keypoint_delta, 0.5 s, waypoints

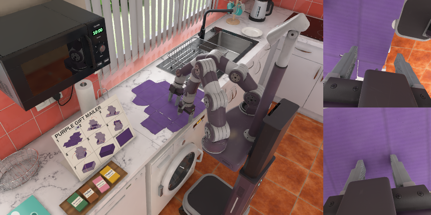R 109 1205 1333, -21 95 -23, -72 1 70, 55. L 176 1177 1158, -5 100 5, 72 7 -69, 80. Base. Camera 2137, 2 69 73, 100 -2 0

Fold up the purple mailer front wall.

R501510500498501500499500500 L501500500 B500500500
